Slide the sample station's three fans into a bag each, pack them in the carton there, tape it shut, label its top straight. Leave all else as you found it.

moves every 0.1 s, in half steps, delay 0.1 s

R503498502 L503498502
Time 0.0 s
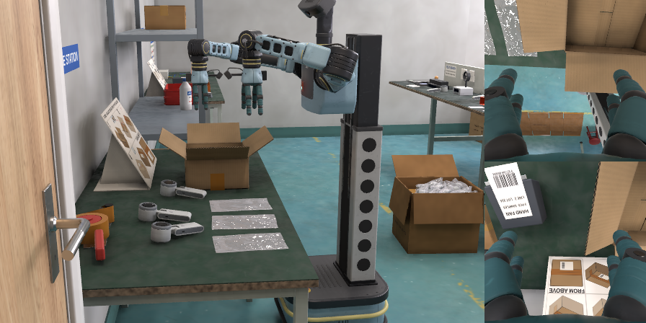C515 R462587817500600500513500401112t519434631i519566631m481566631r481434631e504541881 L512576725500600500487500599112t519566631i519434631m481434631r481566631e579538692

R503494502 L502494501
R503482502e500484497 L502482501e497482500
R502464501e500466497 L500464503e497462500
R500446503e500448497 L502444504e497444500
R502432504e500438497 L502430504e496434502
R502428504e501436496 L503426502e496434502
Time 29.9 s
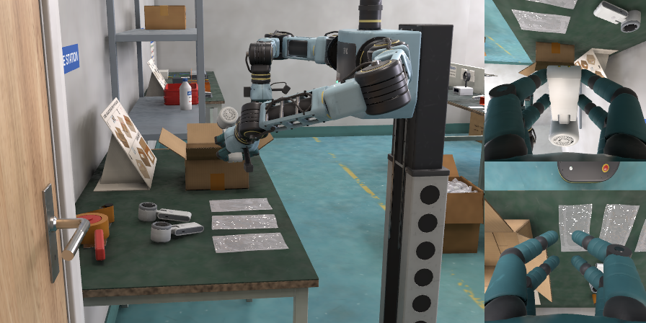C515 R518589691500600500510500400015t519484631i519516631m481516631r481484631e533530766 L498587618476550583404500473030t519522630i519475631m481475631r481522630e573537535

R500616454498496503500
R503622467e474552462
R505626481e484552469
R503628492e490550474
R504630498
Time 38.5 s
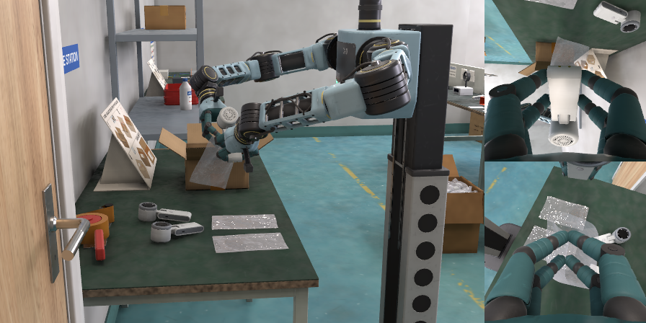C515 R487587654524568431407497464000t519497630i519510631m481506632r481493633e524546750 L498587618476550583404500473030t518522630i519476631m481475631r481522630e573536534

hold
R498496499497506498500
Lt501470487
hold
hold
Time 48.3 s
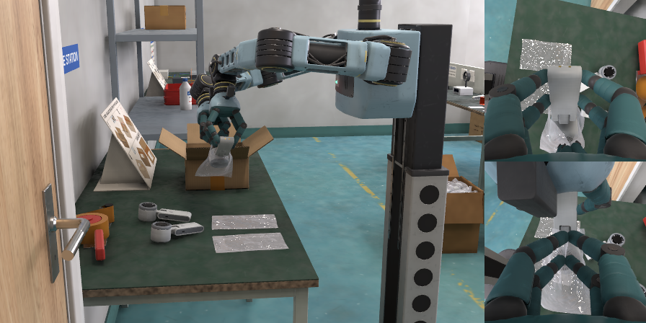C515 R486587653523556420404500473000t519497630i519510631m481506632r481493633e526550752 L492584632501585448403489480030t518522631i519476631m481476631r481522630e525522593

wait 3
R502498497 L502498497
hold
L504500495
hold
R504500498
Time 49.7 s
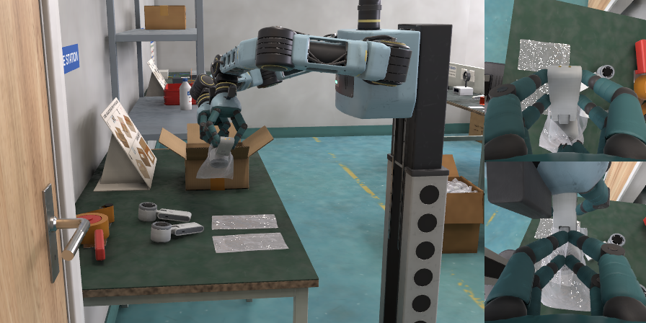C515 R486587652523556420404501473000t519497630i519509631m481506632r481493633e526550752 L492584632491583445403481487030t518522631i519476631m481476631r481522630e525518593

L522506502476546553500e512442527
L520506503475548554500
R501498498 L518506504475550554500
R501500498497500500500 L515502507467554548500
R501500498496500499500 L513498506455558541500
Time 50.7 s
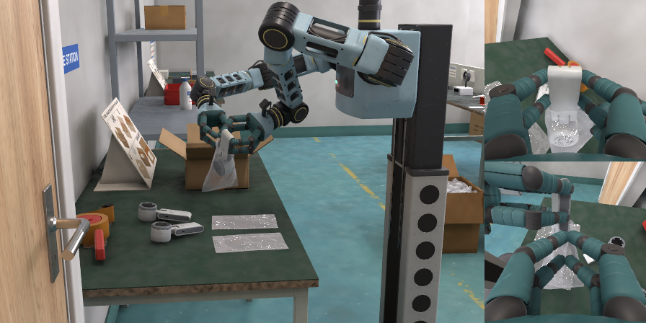C515 R486587652524551417404500472000t519497630i519509631m481506632r481493633e527552752 L495583635413524458451451573030t518522631i519476631m481476631r481522630e529509615

L502490520438546504500e503512525
L498492522435538495500t501468483i500546471e498512503
L496494525436534490500e497510495
L494494523445528492500e494508488
R503498500 L497494520457522494500e494506485
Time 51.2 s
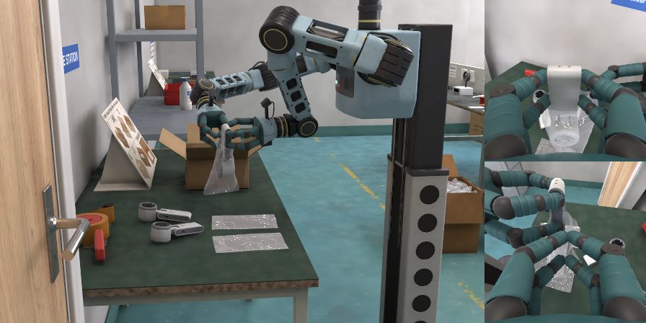C515 R486587652524550417404500472000t519497630i519509631m481506632r481493633e527553752 L494581640403510478477491597030t519522630i519475631m481476631r481522630e529511618

L497496513472514496500e496504489
Le498502493
hold
hold
hold
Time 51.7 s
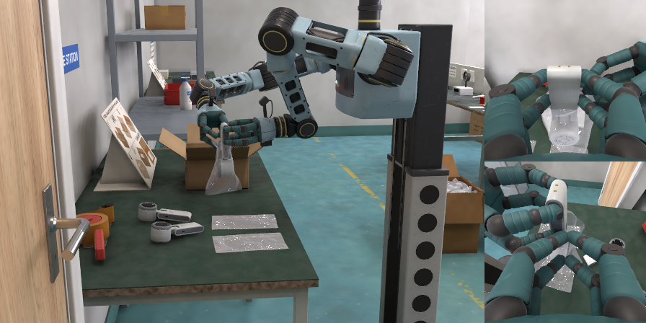C515 R486587652524550417404500472000t519497630i519509631m481506632r481493633e527553752 L493581642402509481481500598030t519522630i519475631m481476631r481522630e529511616

hold
Lt499469485i500546472m500546472r500457473
Lt499479491i500535483m500535483r500468484
Lt500497499i500511497m500511497r500491497
Lt500509501i500494500m500494500r500508501
Lt500510501i500492500m500492500r500510501
Lt500509500i500491500m500491500r500510500
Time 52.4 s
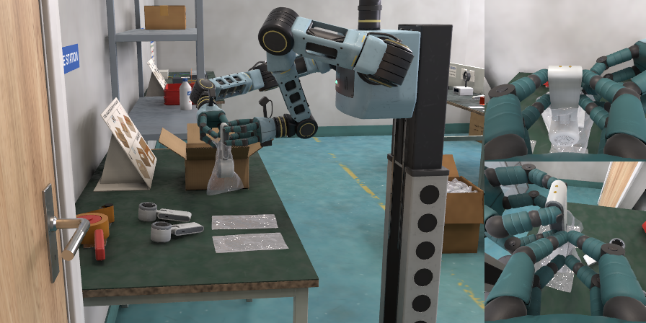C515 R486587652524550417404500472000t519497630i519509631m481506632r481493633e527553752 L493581642402509481481500598037t518527631i519473631m481473631r481525631e529511616

Lt500504500m500494500r500510500
Li500498500m500498500r500510500
L503498500500500500500t500499500m500501500
Li500501500r500509501
Lr500503500
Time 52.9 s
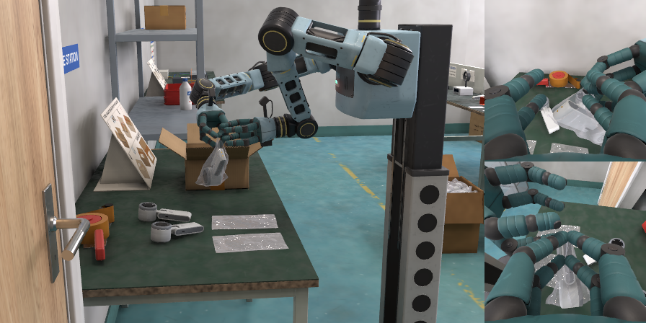C515 R486587652524550417404500472000t519497630i519509631m481506632r481493633e527553752 L493581642402510481481500598050t518533631i519467631m481467631r481536631e529511616

Lr500497500
Lr500496500
Lr500496500
L502496494
L504480482r500497500
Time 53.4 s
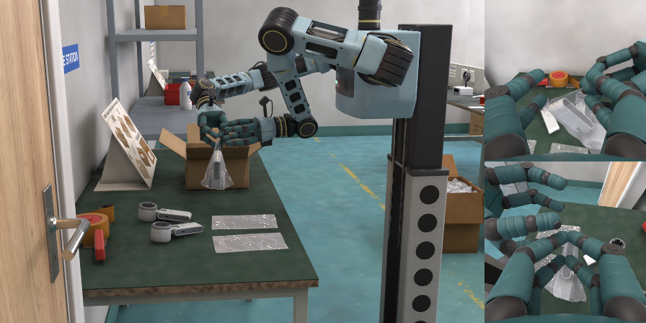C515 R486587652524550417404500472000t519497630i519509631m481506632r481493633e527553752 L493581642402510481481500598049t518532631i519467631m481468631r481534631e529511616

L503462467
L494450447r500496500
L480446425r500495500
L464454407r500499500
L457460402e520444419
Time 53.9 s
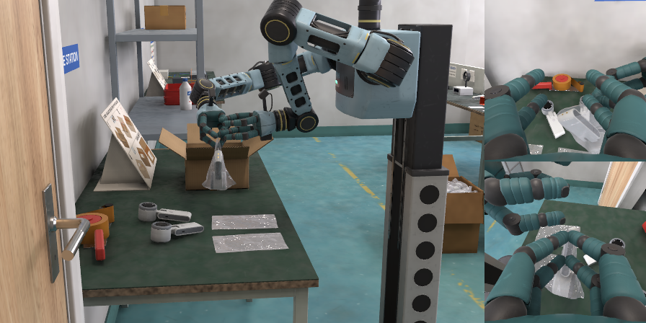C515 R486587652524550417404500472000t519498630i519510631m481506632r481493633e527553752 L491573632402510482482500598049t518532631i519467631m481468631r481531631e531501607

L467472426r500501500e515464436
hold
hold
hold
hold
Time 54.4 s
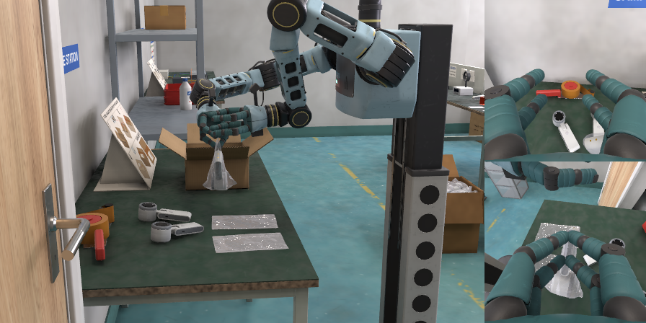C515 R486587652524550417404500472000t519498630i519510631m481506632r481493633e527553752 L486570622402510481481500598049t518532631i519467631m481468631r481531631e533497599

hold
hold
hold
hold
R499484502498496499500
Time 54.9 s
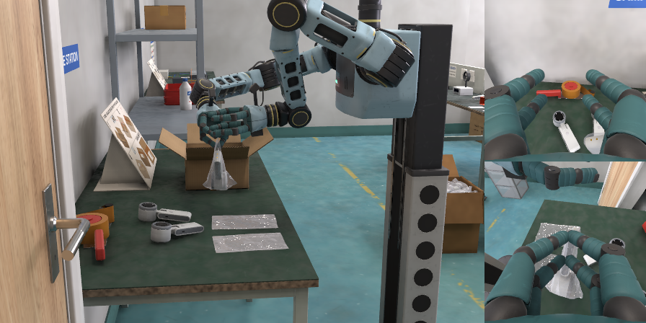C515 R486587652524550417404500472000t519498630i519510631m481506632r481493633e527553752 L486570622402510481481500598049t518532631i519467631m481468631r481532631e533497599

R495470503496492499500
R494458508494488498500
R493454512494486498500
R494452518494486498500
R494450523494486498500
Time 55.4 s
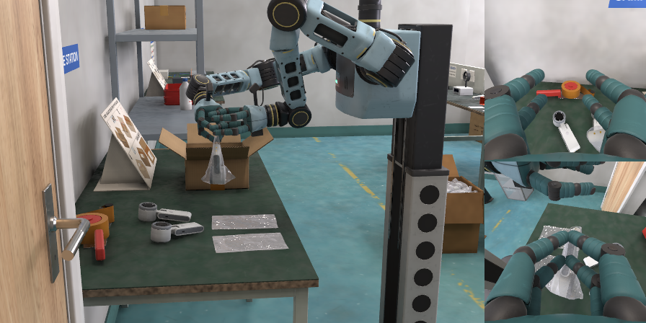C515 R485581654530547417406501466000t519498630i519510631m481506632r481493633e526551750 L486570623402510481481500598049t518532631i519467631m481468631r481532631e533497599

R496450528494486498500
R497452533496486499500
R502448545506492502500
R510446561515500507500
R520442585524506509500e528446565
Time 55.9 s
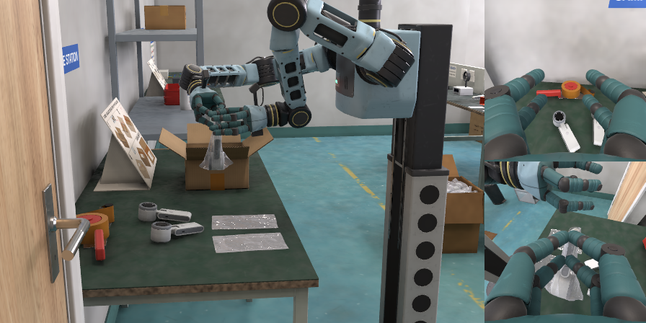C515 R484571660536546419409500459000t519498630i519510631m481506632r481493633e526547752 L486570623402510481481500598049t518532631i519467631m481468631r481532631e533497599

R530438608527508511500 L503500500503498500500
R533440629528508512500 L498504506517484501500
R534444644530508511500 L490512513535470504500
R526454651530508511500 L484516518549456506500
R515466652531508509500 L481518518555452505500
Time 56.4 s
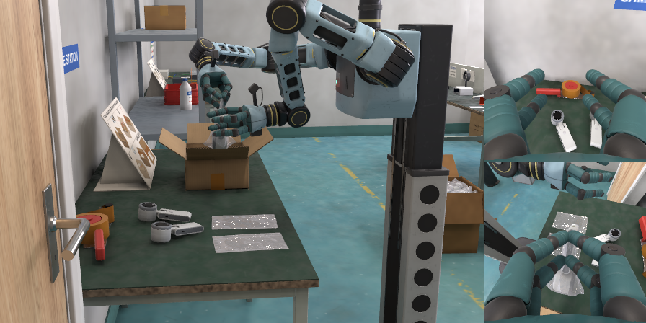C515 R489561684527563427406500465000t519498630i519510631m481506632r481493633e537537769 L485571624404511473472490596049t518532631i519467631m481468631r481532631e530501599

R496480653533510510500 L479518519557450505500
R480494655534514509500e542472534 L481518518557450505500
R460504660537516509500e528478520 L481518518559450506500
R448514666538516507500e514480511 L481518518558450507500
R444520665538518507500 L481518518558450507500
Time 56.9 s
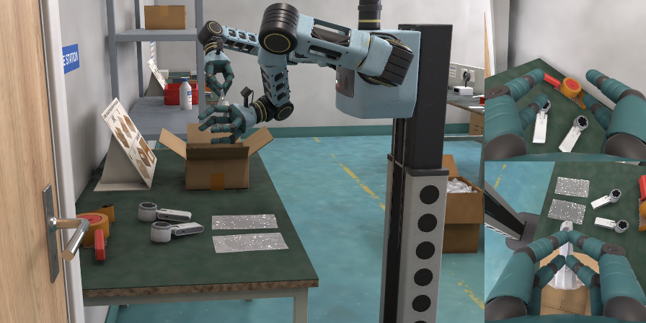C515 R486559715517578440404500473000t519498630i519510631m481506632r481493633e546532776 L481575627418524449444455569049t518532631i519467631m481468631r481532631e526513598

R446526656538518507500 L481518518556450506500e491536511
R458532640537516509500 L482518516559450506500e494524513
R470540624535514507500 L482516516559450506500e496520512
R484556610531512506500 L482516516559450506500e497514513
R490572599529510505500 L480516515559450506500e499508512
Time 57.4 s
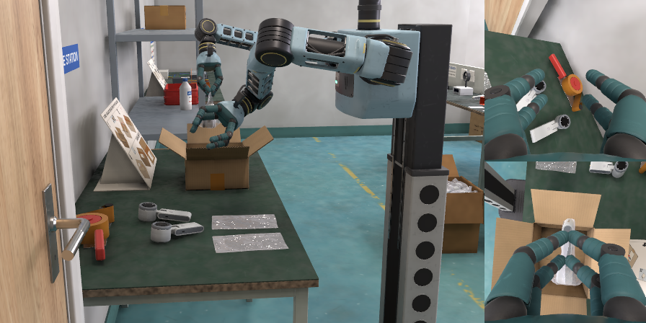C515 R476565744508591458401501484000t519498630i519510631m481506632r481493633e547531777 L477579631437544436429433524049t518532631i519467631m481468631r481532631e525519600

R495590590526508505500 L480516515559450506500
R496600579525508504500 L479516517558450507500
R499604566525508504500 L480518515559450506500
R499604553523508503500 L482518514559450506500
R490600538519506502500 L482518514559450506500
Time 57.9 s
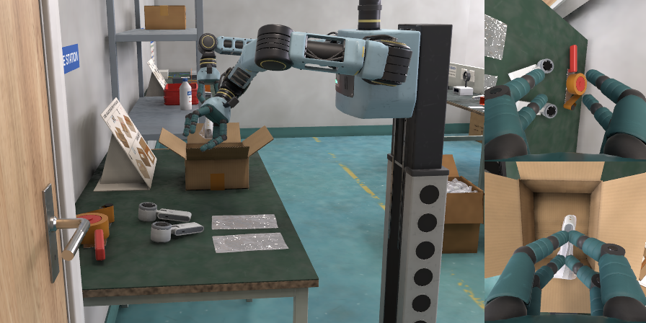C515 R475583761503596473401500490000t519498630i519510631m481506632r481493633e550534778 L473583635457567440433432472049t518532631i519467631m481468631r481532631e524522600

R477594525514502501500 L483518512558450507500
R463588514512500501500 L483520512558452507500
R455584508 L483520509558450507500
R462578500506500502500 L484520508559450506500
R473572492 L485522509559450506500
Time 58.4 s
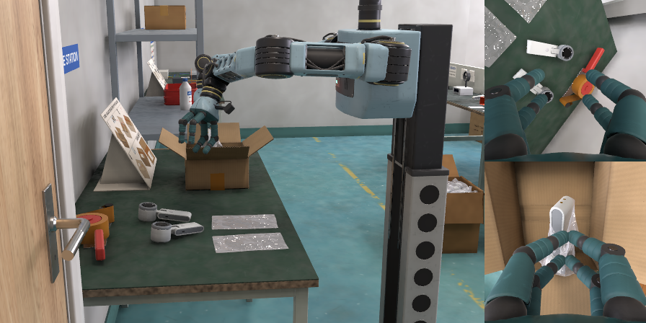C515 R469601765503598481400501491000t519498630i519510631m481506632r481493633e543539773 L470588638472586458453450427049t518532631i519467631m481468631r481532631e524528595

R488566470 L487522510559450506500
R500560449503502502500 L488522508559450506500
R506554431e490514490 L489522507559450506500
R511552422 L488526506556452506500
R510548426 L483546512543462504500
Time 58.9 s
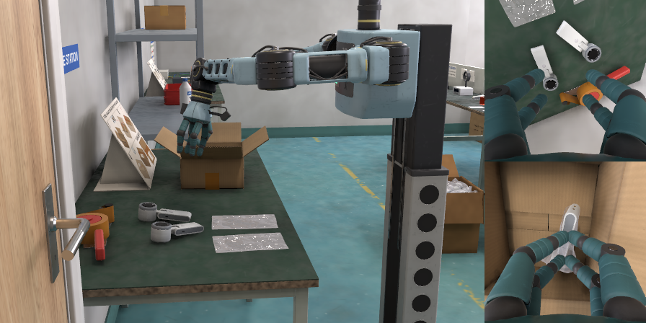C515 R466615758502598482400501492000t519498630i519510631m481506632r481493633e540543770 L467593641478597487485483403049t518532631i519468631m481468631r481532631e526535585

R511546435 L478568518529476502500
R509544443 L477592525516488502500
R507544449 L479606527
R507540452 L483616525
R506536457 L485618519
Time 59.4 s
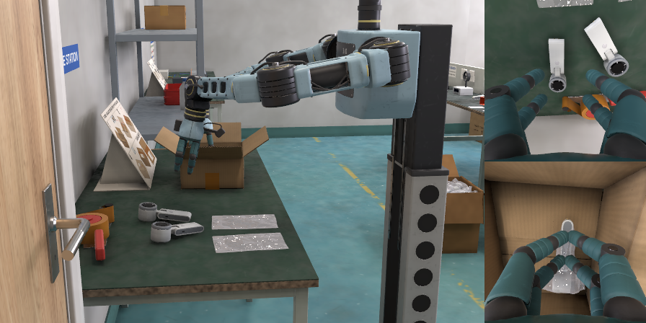C515 R467624746502598483400500492000t519498630i519510631m481506632r481493633e539547768 L462608645478598500500500400049t518532631i519468631m481468631r481532631e526545590

R508524468 L489620517
R504514482 L490614515
R503504492 L496584512
hold
hold
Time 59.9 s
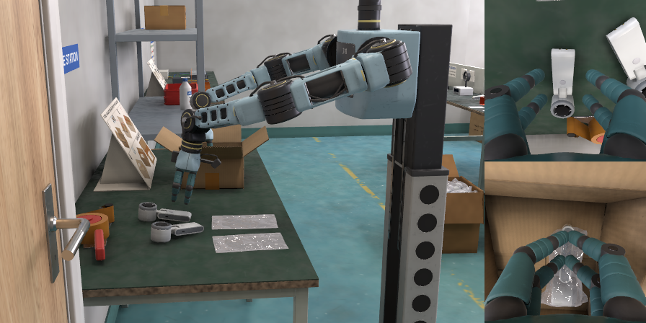C515 R468628741502598482400500492000t519498630i519510631m481506632r481493633e538548767 L459629648478598500500500400049t518532631i519468631m481468631r481532631e528554601

hold
hold
hold
hold
L501518498
Rt500508496i500483491m500482490r500519489 L501538496500502500500
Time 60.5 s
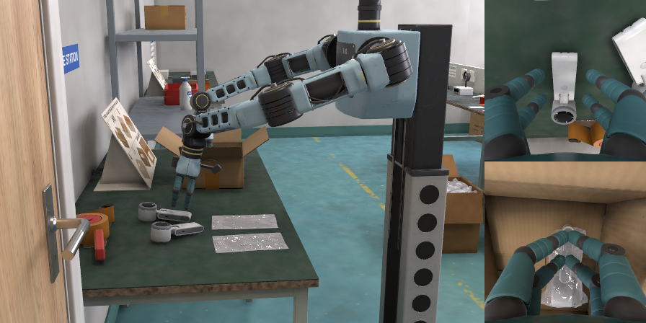C515 R468628741502598482400500492000t519498630i519510631m481506632r481493633e538548767 L459631649477597500499500400049t518532631i519468631m481468631r481532631e528555601

Rt500498499i500494496m500495496r500506495 L501546496
R503494500t500489501i500504499m500507499r500494498 L501544496
R503476500t500487501i500506500m500510499r500491499 L502538497
R503450500t500488501i500508500m500511500r500490499 L502534497
R510420503t500494500i500505500m500506500r500494500 L504522498
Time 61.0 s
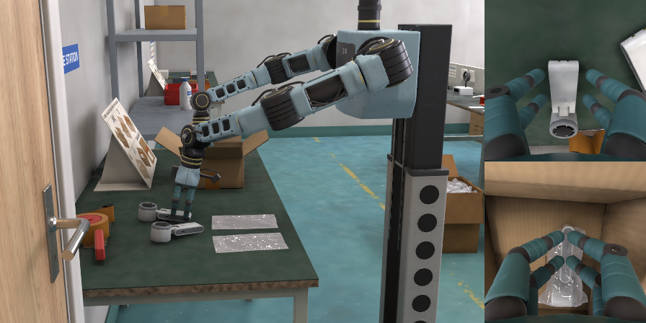C515 R468626741502598482400500492013t519485631i519514631m481514631r481486631e539547768 L459640648478598500498500400049t518532631i519468631m481468631r481532631e530559607

R519396505t500499500i500502500r500498500
R529378508
R533366506
R537360499e530454529
R538358487e525456523
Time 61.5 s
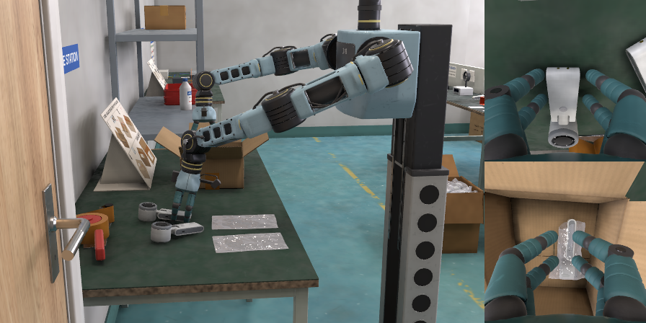C515 R472606743501598483400499492016t519484631i519516631m481516631r481484631e545539775 L459642648478597500498500400049t518532631i519468631m481468631r481532631e531559608

R538358471e516458515
R535366462
R525402469
R516444480
hold
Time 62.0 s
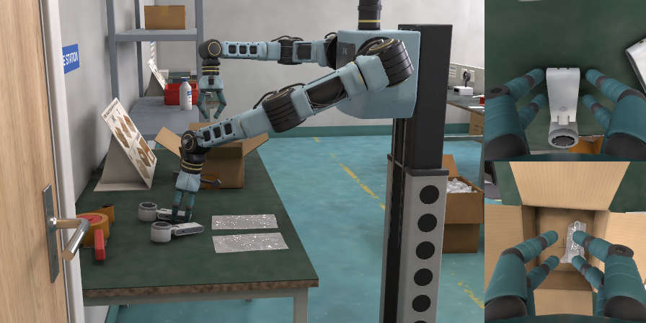C515 R478581738501598483400499492016t519484631i519516631m481516631r481484631e548533777 L459642648478597500498500400049t518532631i519468631m481468631r481532631e531559608

hold
hold
hold
hold
hold
R525498474503474502500 Lt500495500i500505500m500505500r500495500
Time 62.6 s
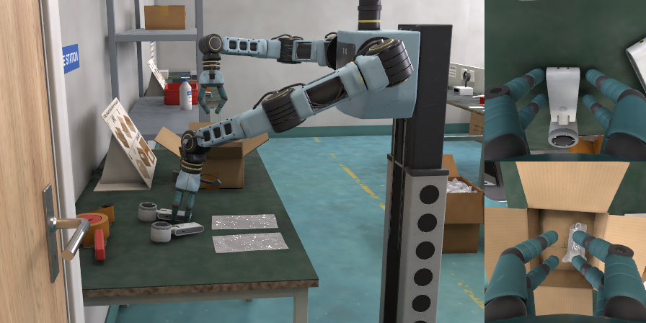C515 R478580737502598482400500492016t519484631i519516631m481516631r481484631e548533777 L459642648478597500498500400049t518532631i519468631m481468631r481532631e531559608

R546500452505450504500
R565500431505430507500 Lt500495500m500505500r500495500
R571500423507422508500 Lt500495500i500505500m500505500r500495500
R574500423507418508500 Lt500495500i500505500m500505500r500495500
R574500423507416508500 Lt500495500i500505500m500499500r500495500
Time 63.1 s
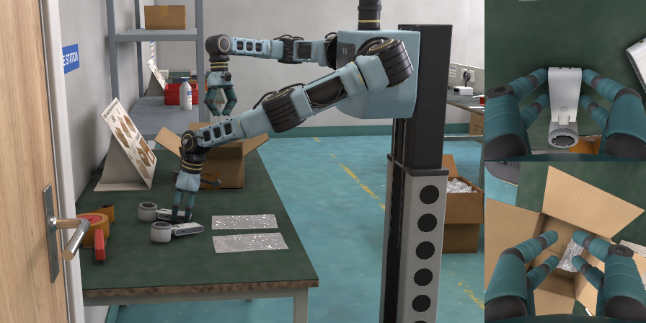C515 R489580726504599488412497452016t519484631i519516631m481516631r481484631e549533777 L459642648478597500498500400036t518525631i519474631m481473631r481525631e531559608

R575502422505416507500 Lt501500500i500501500m500501500r500499500
R575502422505418507500 Lt500488496i500519494m500520494r500481494
R575502422506418505500e476496486 Lt500476490i500537483m500539482r500465483
R576502423506418505500 Lt500468484i500547471m500548471r500454471
R576502423506418505500
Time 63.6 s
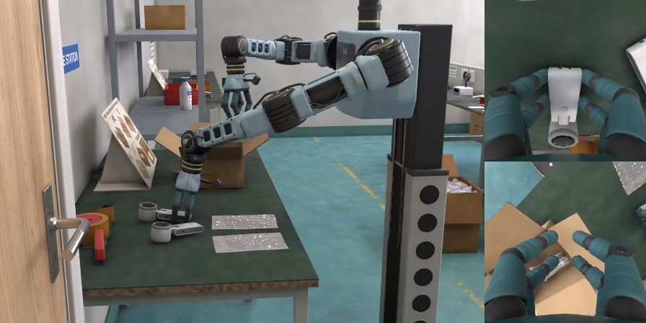C515 R503581711504600494452497412016t519484631i519516631m481516631r481484631e545533776 L459642648478597500498500400031t519523630i519476631m481475631r481522631e531559608

R576502423505418507500
R576502423505418507500 Lr500456472
R571502426505422507500
R553502445505442504500
hold
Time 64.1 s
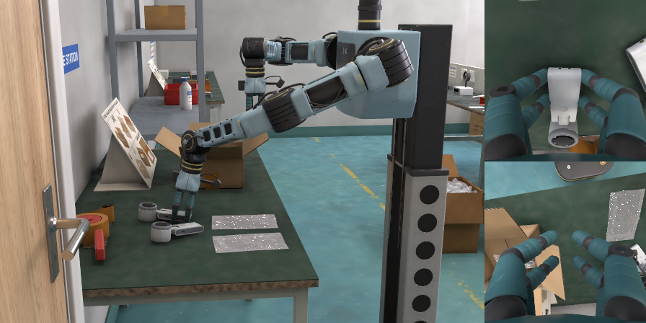C515 R516581697501600500503500400016t519484631i519516631m481516631r481484631e537534769 L459642648478597500498500400031t519522630i519476631m481475631r481522631e531559608

hold
hold
R504498498
hold
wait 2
R504516460t500502499i500497499m500497499r500504499 L504476498
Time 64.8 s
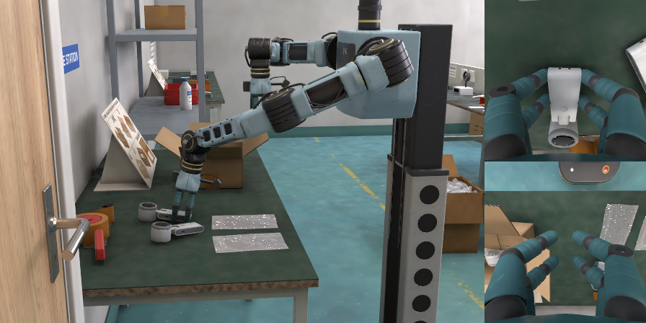C515 R518581695501600500509500400016t519484631i519516631m481516631r481484631e536534768 L459642648478597500498500400031t519522630i519476631m481475631r481522631e531559608

R506534421500502503500t500507498i500489496m500489496r500512496 L507452495502502501500e486476456
R510546391t500503500i500495499m500495499r500505499 L521428481507514508500e482462394
R510550381t500498501i500502501m500502501r500497501 L538416461512526514500
R513552377499502502500 L558406449515538520500
R514554376498502503500 L570402443520544523500
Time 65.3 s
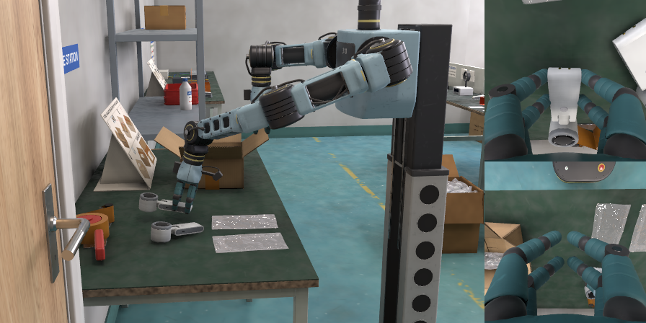C515 R518588680500600501508501400010t519486631i519512630m481512630r481488630e524539752 L461631646473596505490503401031t519522630i519476631m481475631r481522631e529553588

R512556375498504503500i500502501m500502501e453530382 L576398440521546525500
R512560375e463532379 L576398440521548525500
R511572383e475534386 L573404440521550525500
R509586398498502503500 L570412443521550525500t499471486r500456471
R508604422 L563424450521550525500
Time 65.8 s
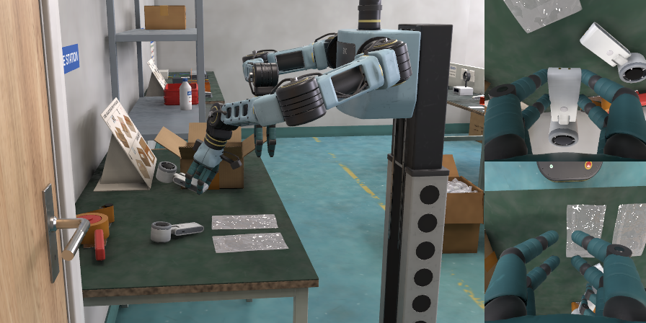C515 R520601656500600501506501400014t519485631i519515631m481515631r481485631e517546729 L475612634462588528458511410031t519522630i519476631m481475631r481522631e542545556

R507618447 L556434455520548526500
R506630467 L549444460520550526500
R505632481 L547450460520550526500
R505604491 L545452462522550527500
L544452461522548527500
